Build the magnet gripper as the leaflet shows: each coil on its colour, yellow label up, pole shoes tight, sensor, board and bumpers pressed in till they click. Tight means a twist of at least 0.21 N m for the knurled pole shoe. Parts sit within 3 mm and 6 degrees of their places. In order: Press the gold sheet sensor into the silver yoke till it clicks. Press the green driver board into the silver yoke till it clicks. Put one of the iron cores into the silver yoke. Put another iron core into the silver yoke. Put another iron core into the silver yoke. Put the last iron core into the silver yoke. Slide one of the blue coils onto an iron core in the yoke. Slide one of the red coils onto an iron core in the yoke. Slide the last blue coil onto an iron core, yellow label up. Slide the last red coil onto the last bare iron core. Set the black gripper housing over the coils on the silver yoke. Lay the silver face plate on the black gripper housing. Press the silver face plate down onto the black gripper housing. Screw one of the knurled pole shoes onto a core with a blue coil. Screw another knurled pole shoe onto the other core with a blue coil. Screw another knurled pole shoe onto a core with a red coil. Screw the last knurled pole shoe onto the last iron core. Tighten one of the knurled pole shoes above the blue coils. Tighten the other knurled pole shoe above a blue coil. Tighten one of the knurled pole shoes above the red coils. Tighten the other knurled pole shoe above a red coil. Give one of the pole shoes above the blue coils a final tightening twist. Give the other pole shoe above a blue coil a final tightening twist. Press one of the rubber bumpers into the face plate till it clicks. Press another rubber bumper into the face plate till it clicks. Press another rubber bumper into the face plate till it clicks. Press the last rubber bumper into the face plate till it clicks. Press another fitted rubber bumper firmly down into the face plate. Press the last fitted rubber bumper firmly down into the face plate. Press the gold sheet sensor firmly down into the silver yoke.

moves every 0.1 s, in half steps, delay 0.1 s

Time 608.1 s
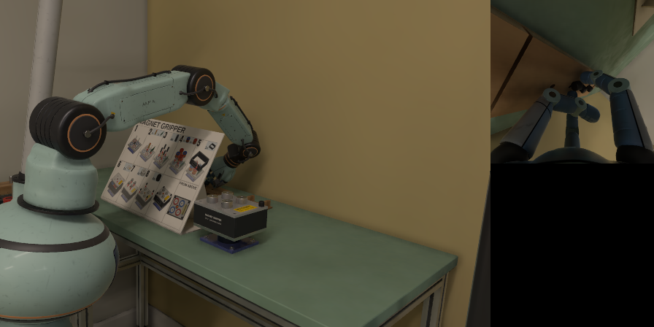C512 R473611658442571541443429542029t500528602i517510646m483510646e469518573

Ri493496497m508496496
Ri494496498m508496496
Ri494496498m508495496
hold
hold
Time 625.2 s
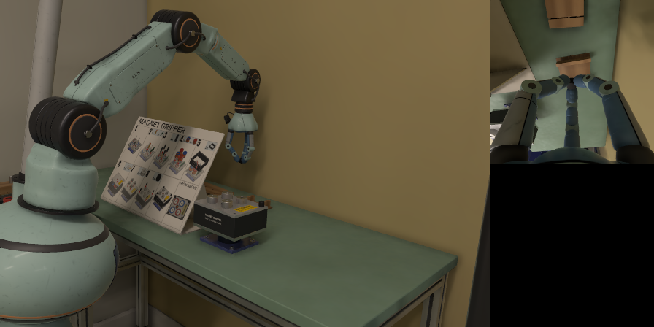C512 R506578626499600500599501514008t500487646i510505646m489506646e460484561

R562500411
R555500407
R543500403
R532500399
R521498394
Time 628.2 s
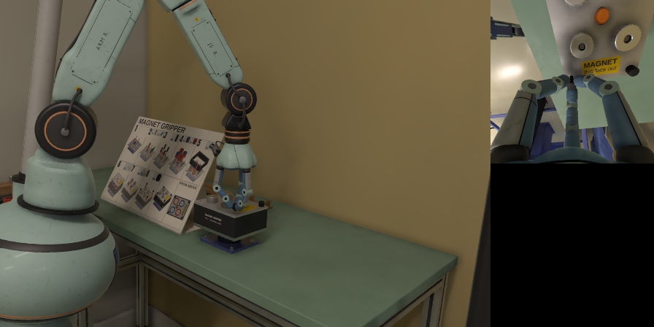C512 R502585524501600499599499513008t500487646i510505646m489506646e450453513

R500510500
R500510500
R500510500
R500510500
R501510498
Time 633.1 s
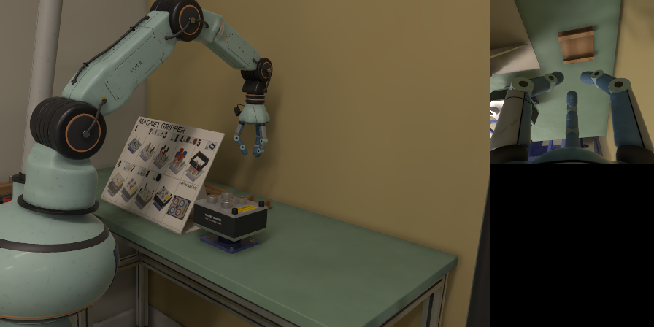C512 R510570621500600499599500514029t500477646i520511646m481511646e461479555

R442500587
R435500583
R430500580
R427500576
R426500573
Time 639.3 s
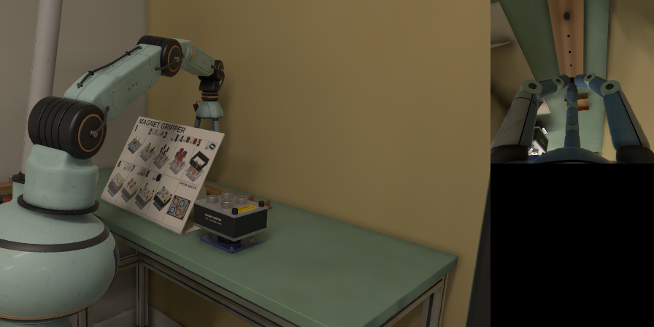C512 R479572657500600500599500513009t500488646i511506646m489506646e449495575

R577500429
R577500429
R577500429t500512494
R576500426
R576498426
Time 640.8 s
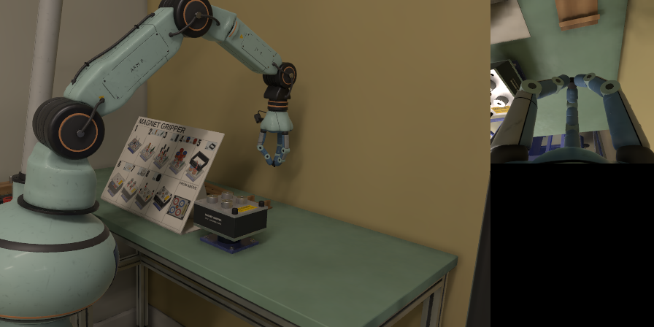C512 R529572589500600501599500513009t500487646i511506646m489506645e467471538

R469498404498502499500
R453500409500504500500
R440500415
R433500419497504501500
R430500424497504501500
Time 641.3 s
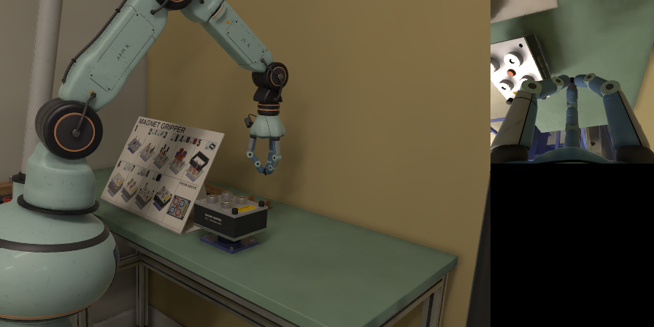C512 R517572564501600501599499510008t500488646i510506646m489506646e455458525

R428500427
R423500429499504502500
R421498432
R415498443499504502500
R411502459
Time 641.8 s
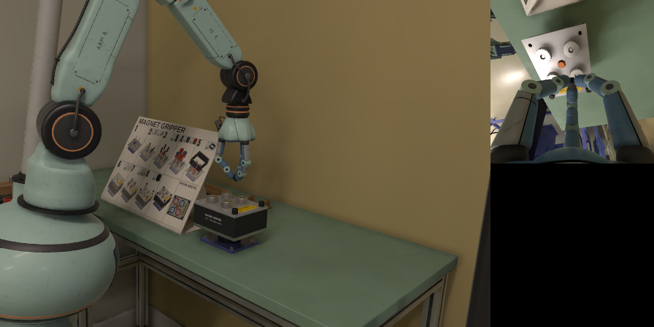C512 R496572545501600501600499507008t500488646i510506646m489506646e438449513

R420516496
R434530527499502502500i481489488m518490488
R458544529
R481548517
R494532506
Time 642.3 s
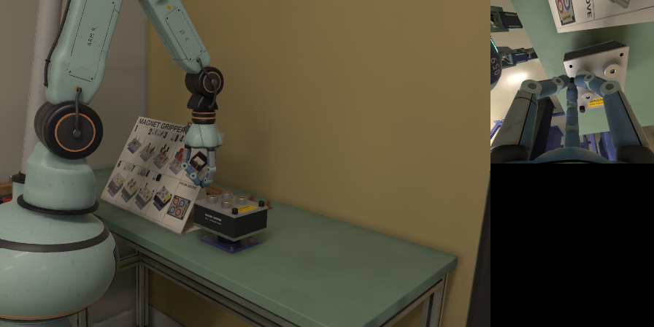C512 R479578545500600500600500505008t500488646i510506646m489506646e435448513

hold
hold
R500500500
hold
R503504499
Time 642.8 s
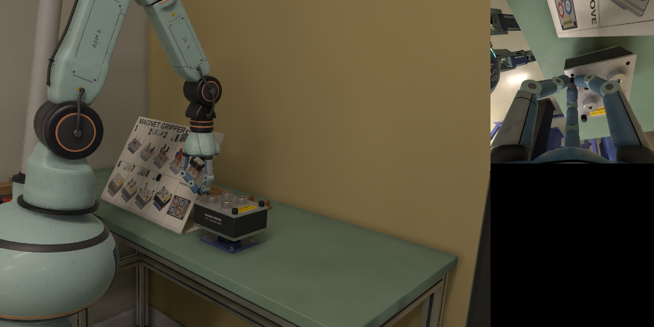C512 R479582546500600500600500505008t500488646i510506646m489506646e438449515

R503506499
R500508500
R500510500
R500510500
R500510500
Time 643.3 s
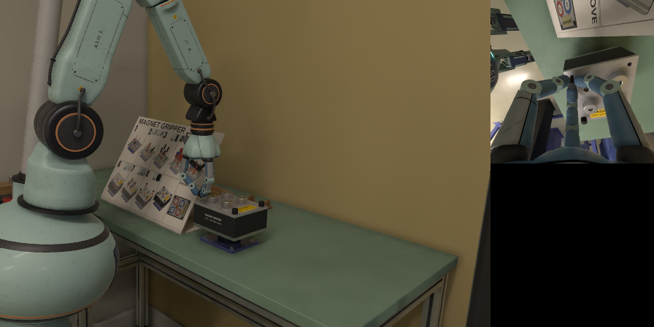C512 R479584546500600500600500505008t500488646i510506646m489506646e439449516

R500510500
R500510500
R500510500
R500510500
R500510500
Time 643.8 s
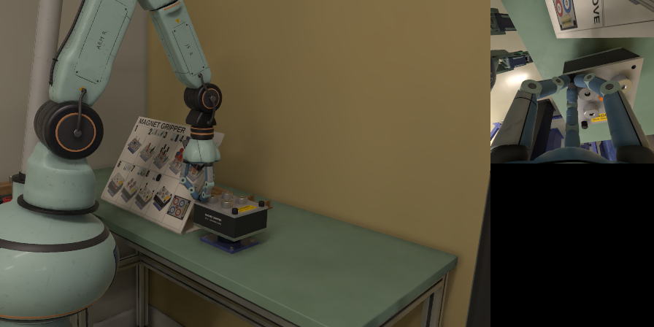C512 R479586546500600500600500505008t500488646i510506646m489506646e441450518

R500510500
hold
R500500500
hold
hold
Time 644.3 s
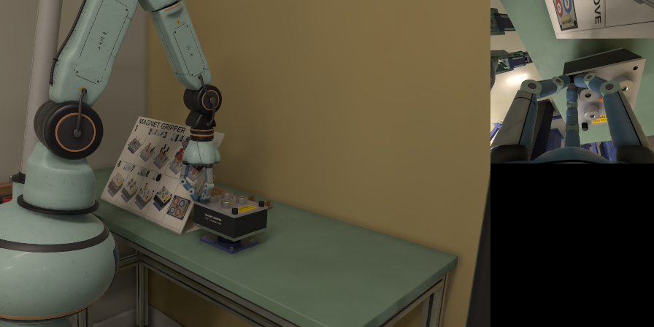C512 R479587546500600500600500505008t500488646i510506646m489506645e442451518

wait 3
Rt500511495i486491492m514492492
Rt500504498i495497497m505497497
R500500500t500499500i501501500m499500500
Rt500497500i503502500m497502500
Rt500495500i504502500m496502500
Rt500491500i508505500m493504500
Rt500493500i507504500
Rm496503501
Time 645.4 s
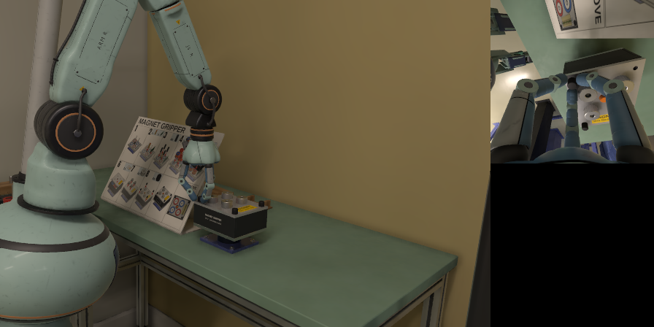C512 R479587546500600500600500505019t500482646i515508646m485509646e442451518

Rt500499501
R500498500
R502494501m499501501
R503474499
R506452494i499500500
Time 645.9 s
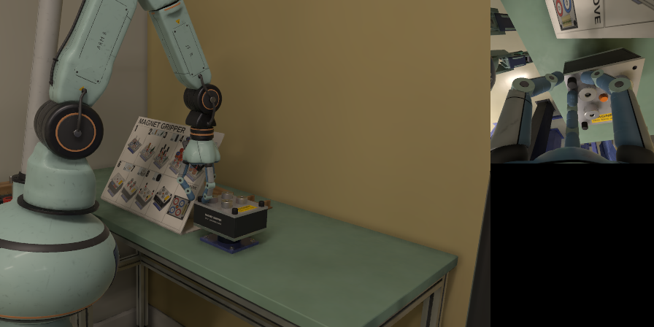C512 R479586546500600500600500505029t500478647i520511646m481511647e440450516

R532448477501496498500
R559456464501492498500
R581468491500490500500
R590478528500486500500
R588486552503484499500
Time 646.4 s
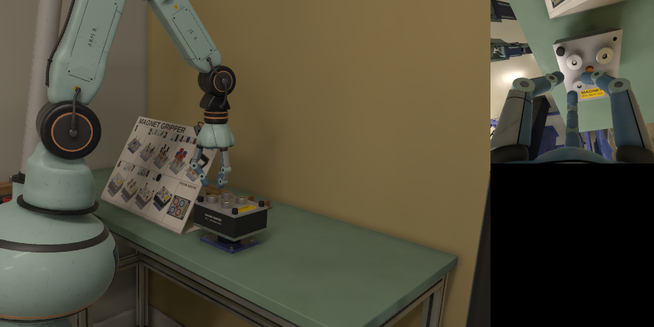C512 R493574543500600502599500511029t500478647i519511646m481512647e441450514

R583490565503484499500
R579492572504484498500
R577492576504482498500
R571492577504482498500
R569494581504482498500
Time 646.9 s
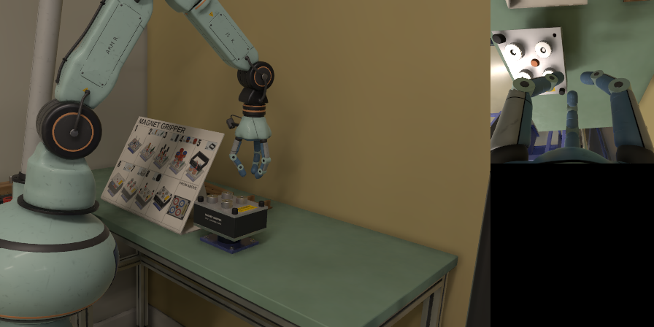C512 R513571559500600504597499526029t500478647i519511646m481512647e453456522

R562494586504484498500
R553494594504484498500
R535494600504486498500
R517496604504488498500
R497496604504488498500
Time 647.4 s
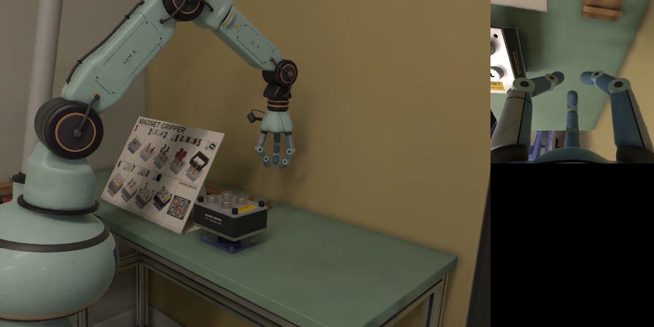C512 R528570584500600506592497540029t500478647i519511646m481512647e465468535

R480496604504490498500
R466496600
R456498594
R446498591
R438498589
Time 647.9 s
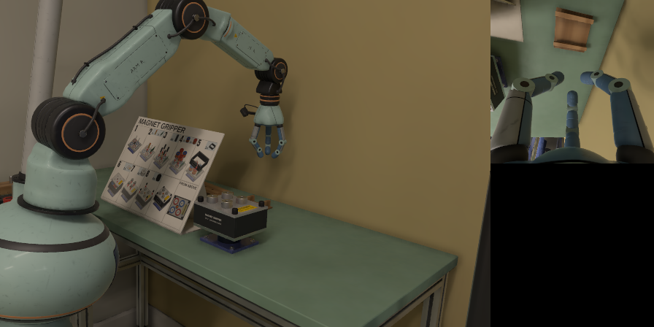C512 R521569614501600507589495546029t500478647i519511646m481512647e464478551

R431498585
R430500580
R426500578
R423500576
R421500575502500501500
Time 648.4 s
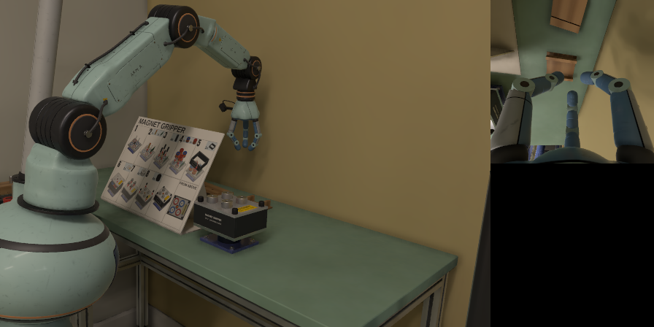C512 R504568635502600507589495546029t500478647i519511646m481512647e458481560

R421500575
R422500573
R422502573
R422502573
R421502575
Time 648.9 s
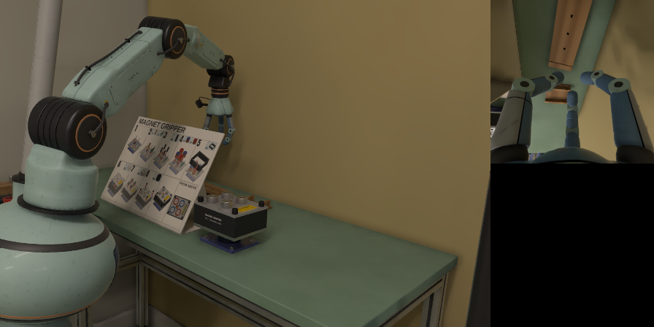C512 R482568655501600508589495546029t500478647i519511646m481512647e449489572

R422510573
R427524569
R440552558
R456578542
R477592524
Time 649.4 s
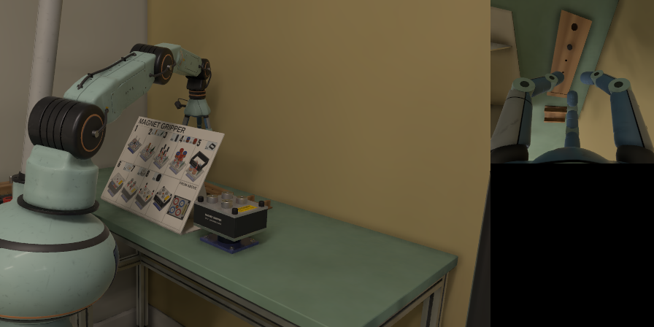C512 R461577675502600507589495546029t500478647i519511646m481512647e438511587

R491594511
R498584503
R500564500
R500536500
hold
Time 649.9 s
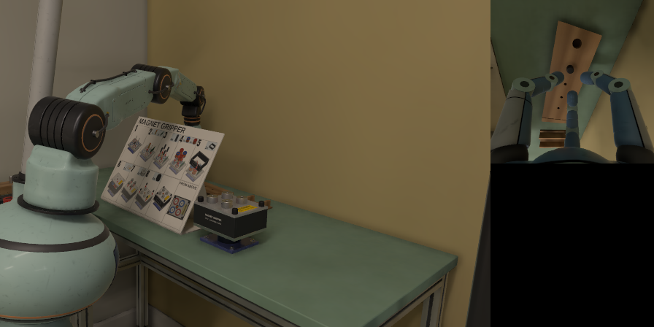C512 R459598677501600508589495546029t500478647i519511646m481512647e438520589

hold
hold
R500510500
R501524498
R501536498501498503500
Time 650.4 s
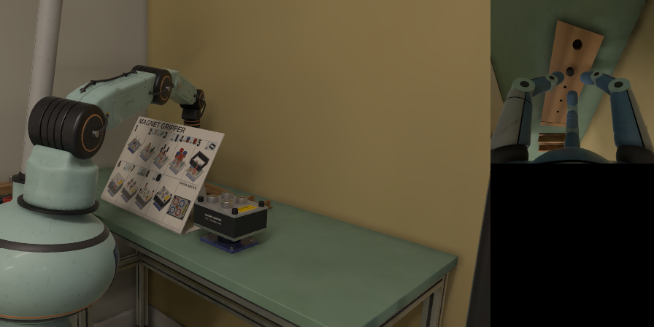C512 R459600677501600508589495546029t500478647i519511646m481512647e438521589

R500542500
R500536500500500500500
R500524500
R502510501
R502504501
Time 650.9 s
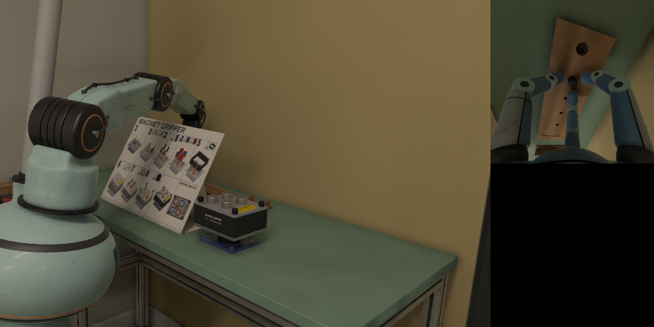C512 R459609677501600508588496546029t500478647i519511646m481512647e439525590

hold
hold
R500502500498500499500t500506500i497498501m505497500
R499502502496500500500
Ri496497500
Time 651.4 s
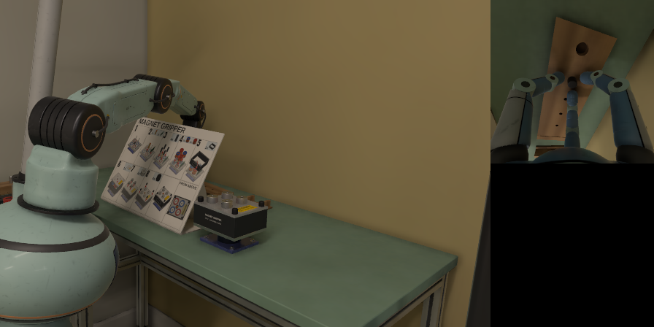C512 R459609677501600507588496546023t500482647i518510647m483510647e438528590

R499500502497500501500t500506500i495497500m505497500
R500500500497500501500t500506500i495497500m505497500
Rt500506500i495497500m505497500
Rt500506499i495497499m505497499
Rt500504498i495497497m505497497
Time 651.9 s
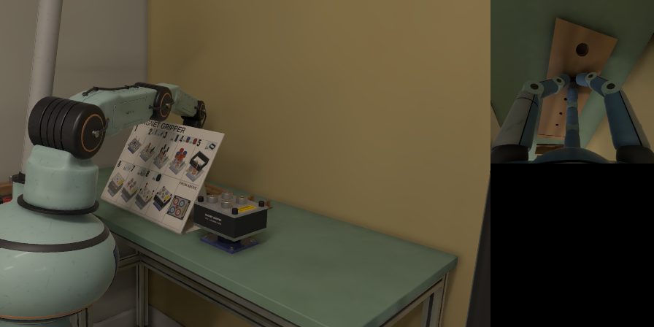C512 R459609677500600505588497547011t500488648i513507648m488507648e438532591

Rt500510494i487493492m513492492
Rt500515491i481489487m520488486
Rt500517490i480488486m521488485
Rt500516491m520488486
Ri480489487
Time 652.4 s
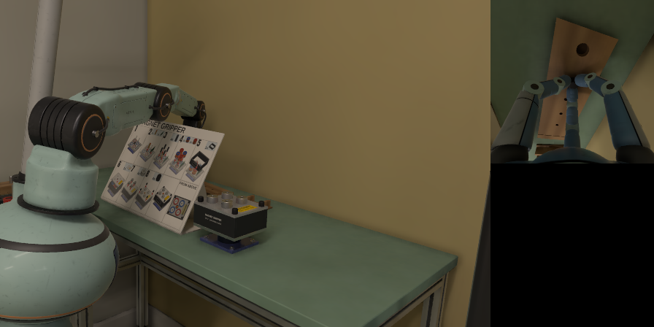C512 R459609677500600505588497547008t500489646i512507646m489506646e438532591

hold
hold
R500496500
R500492500
R500488500
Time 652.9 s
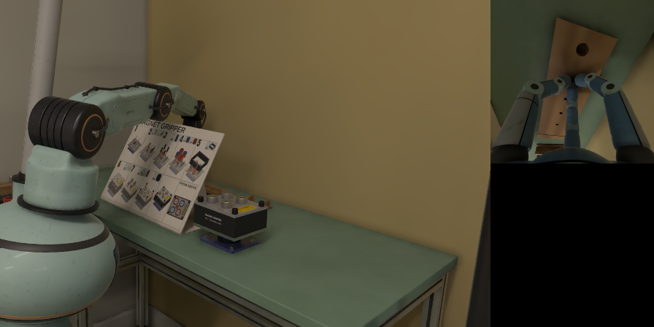C512 R459608677500600505588497547008t500489646i511507646m489506646e438531591

R500488500503500499500
R500486500504500500500
R500482500504500500500
R500488500503500499500
R500496500
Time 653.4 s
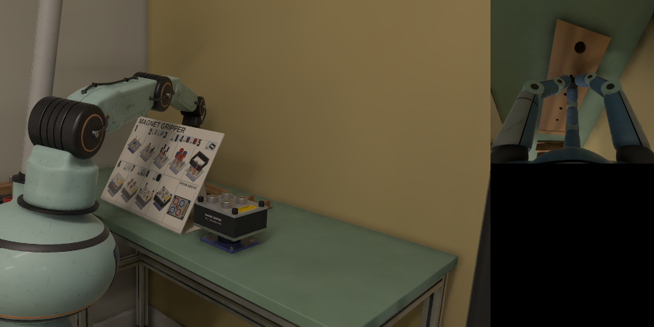C512 R459604677501600508588496546008t500489646i511507646m489506646e439523590

hold
hold
R500480500
R500456500
R500436500
R502422497
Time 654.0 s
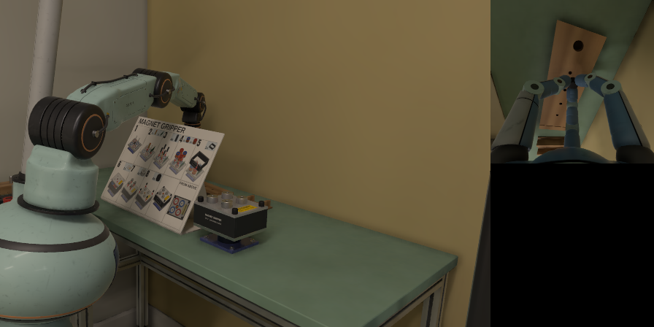C512 R459598677501600508588496546008t500489646i511507646m489506646e438519589

R511412488
R523408476
R544426458
R562452443
R572476433
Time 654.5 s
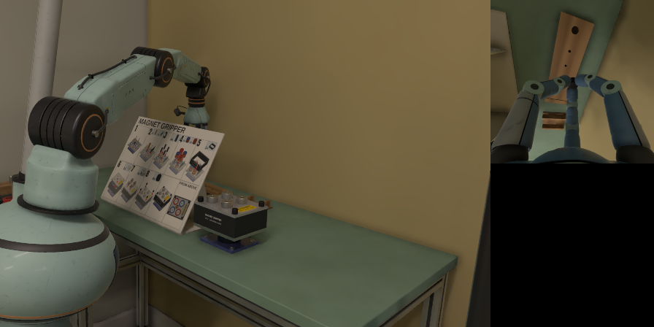C512 R465578672501600508588495546008t500489646i511507646m489506646e441505584

R577490429
R577498429
R577500429
R578500427i481488488m520489487
R578498427
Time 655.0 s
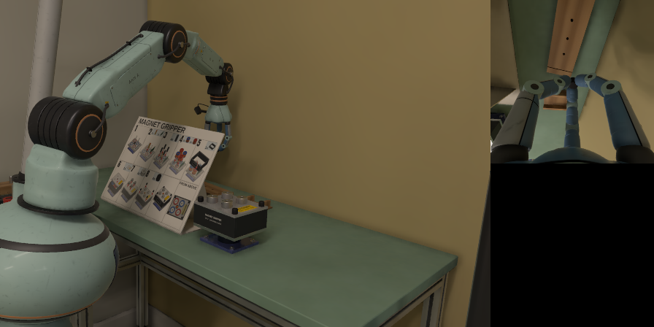C512 R487574651500600508588496546008t500489646i511507646m489506646e453487568

R577498429
R578500427
R575500425
R573500424
R572500421
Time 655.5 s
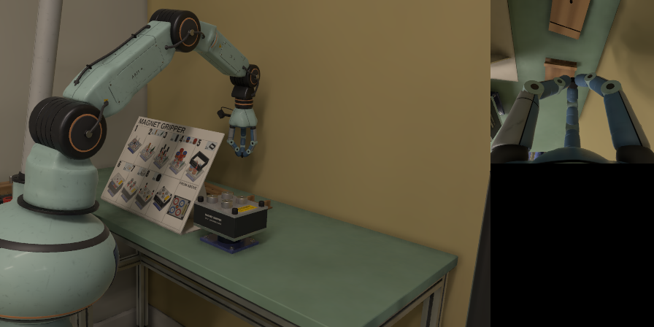C512 R508574630500600508588496546008t500489646i512506646m490506646e462482557

R567500418
R563500414
R555502411498500499500
R546500407
R536502401
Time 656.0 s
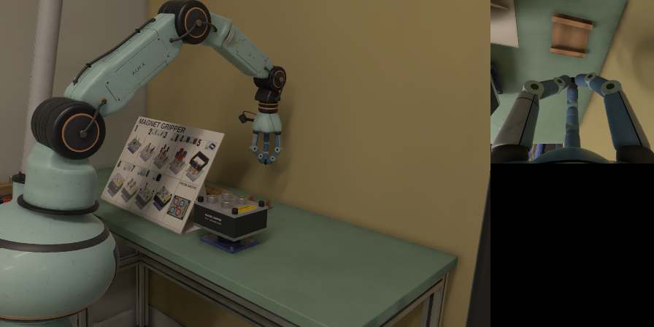C512 R525575607500600508588496546008t500489646i512506646m490506646e468477545

R520502399498498499500
R503500396
R486500398498498499500
R472502399
R455502408497496501500
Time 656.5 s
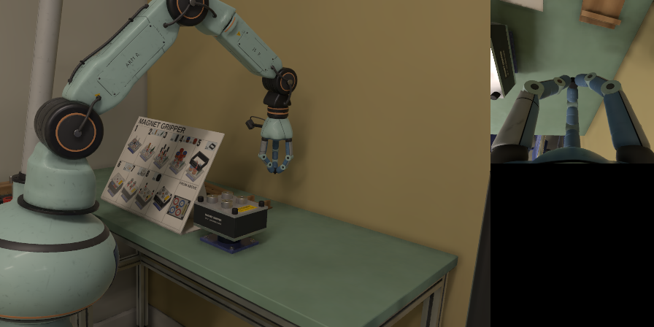C512 R527575579501600508588495548008t500489646i512506646m490506646e464466531

R443502415
R433502419497496501500
R428502425497496501500
R426504428496496502500
R423504433496496502500
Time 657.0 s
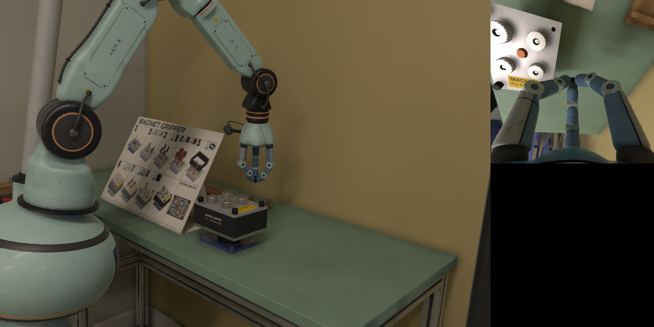C512 R510576556501600507586496551008t500489646i512506646m490507646e451454520

R422506456
R427508486497498501500
R460510535497496501500
R497512574
R510522577
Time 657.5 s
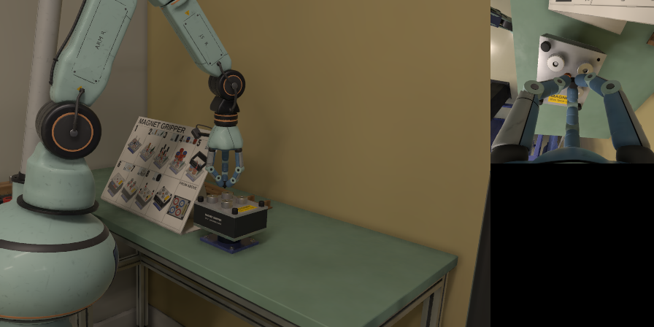C512 R493577551501600506584497553008t500489646i512506646m490507646e443451517

R508528555
R505518528
hold
Ri480489487m519488487
hold
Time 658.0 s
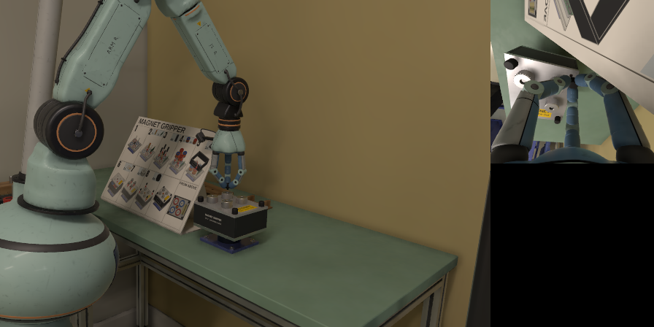C512 R495582563500600505584497554008t500489646i512506646m490507646e449455524

hold
R498502499497500501500
R499506497496500500500
R501510498
R501510498
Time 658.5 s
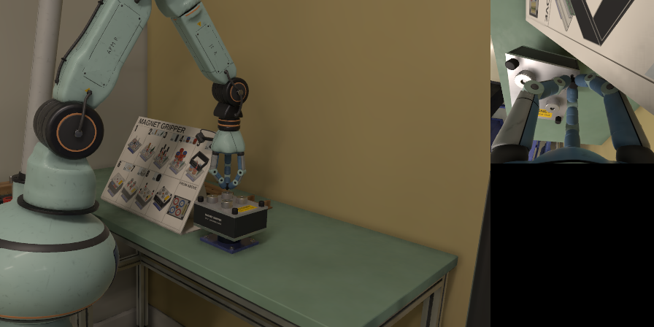C512 R495583563500600503584498554008t500489646i512507646m489506646e450455525

R500508500
R500508500
R500510500
R500510500
R500510500
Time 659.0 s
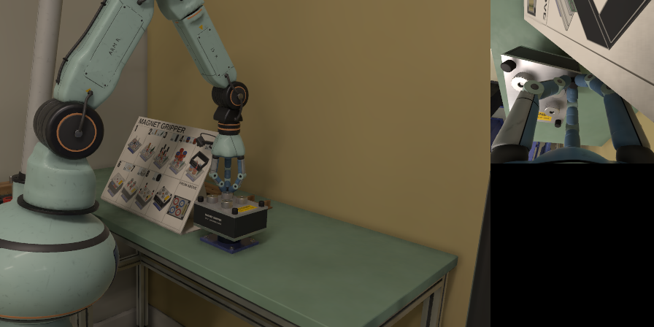C512 R495585563500600503584498554008t500489646i512507646m489506646e451456526

R500510500
R500508500
R500508500
hold
hold
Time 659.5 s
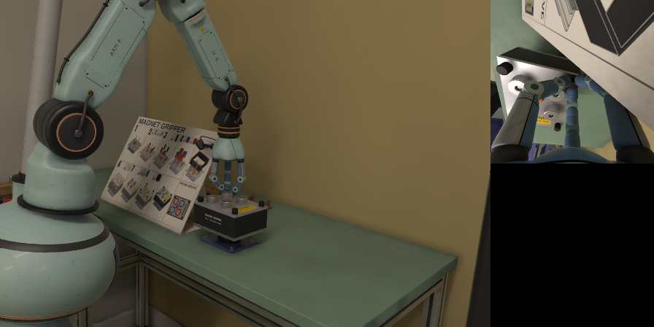C512 R495587563500600503584498554008t500489646i512507646m489506646e452457527

R502500501
hold
hold
hold
R500500500
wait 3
Rt500511494i486492492m514492492
R500504500t500503498i496498498m504497498
R500506500t500499500i501501500m499501500
Rt500497500i503502500m497502500
Rt500494500i504503500m495503500
Rt500484500i512507500m487507500
Rt500482501i509505500m486508501
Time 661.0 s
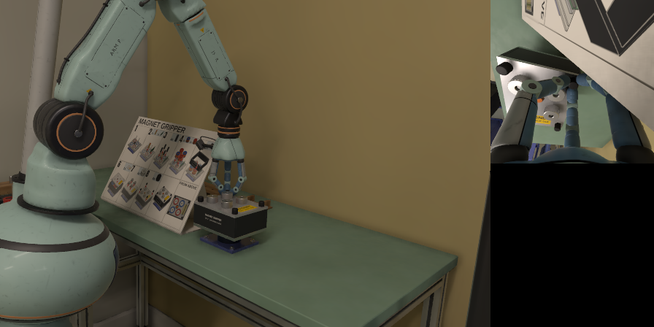C512 R495587563500600503584498554014t500486645i515509646m487508646e452457527

Rt500482501i508505500m486508501
Rt500487501i502501500m489506501
Rt500495501i498499499m497502500
Rt500507499i490494497m509495498
Rt500515497i483490493m518489494
